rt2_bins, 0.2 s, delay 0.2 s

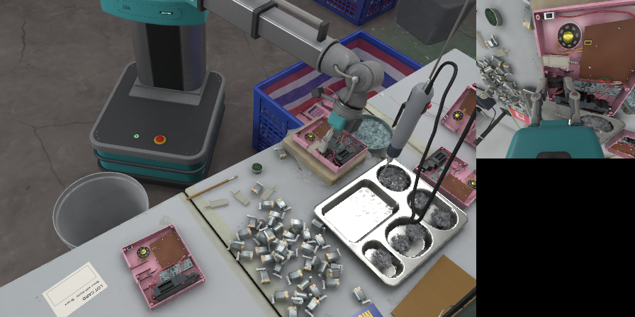R 589 631 785, 28 -23 -93, -72 60 -37, 24. Camera 1332 491 1570, -64 -7 -76, -16 99 5

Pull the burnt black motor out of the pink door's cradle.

0 128 128 128 128 128 128 201
